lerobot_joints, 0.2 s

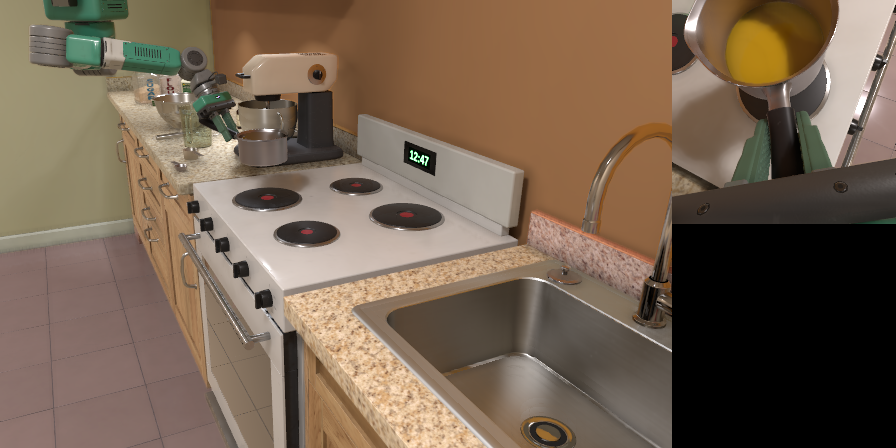R joints -12 100 -96 119 -117 64 68, 188 515 1082, 18 54 -82, 95 -32 0, 25. Torso joints 270. Base. Camera 1688 1120 1441, -91 -19 -36, -20 98 1
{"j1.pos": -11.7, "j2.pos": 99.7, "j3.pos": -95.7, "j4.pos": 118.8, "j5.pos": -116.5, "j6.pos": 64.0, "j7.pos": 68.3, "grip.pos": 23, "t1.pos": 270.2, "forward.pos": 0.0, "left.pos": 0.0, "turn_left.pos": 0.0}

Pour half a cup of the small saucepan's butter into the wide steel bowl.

{"j1.pos": -4.8, "j2.pos": 101.1, "j3.pos": -93.6, "j4.pos": 122.3, "j5.pos": -111.6, "j6.pos": 58.2, "j7.pos": 56.2, "grip.pos": 0, "t1.pos": 270.6, "forward.pos": 0.1, "left.pos": 0.0, "turn_left.pos": 0.0}
